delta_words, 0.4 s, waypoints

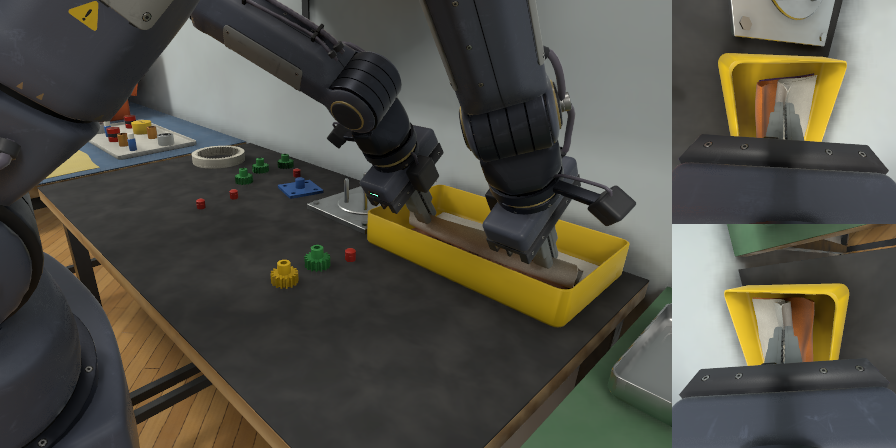R 247 271 509, 43 82 39, -61 58 -54, 2. L 127 273 643, 43 82 38, 61 -57 55, 3. Base. Camera 1144, 0 41 91, 100 1 0

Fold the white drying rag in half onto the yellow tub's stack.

R left 8 down 11 near 6 tipnear 1 tipleft 1 close 1 L left 7 down 11 near 6 tipnear 1 tipleft 1 open 3
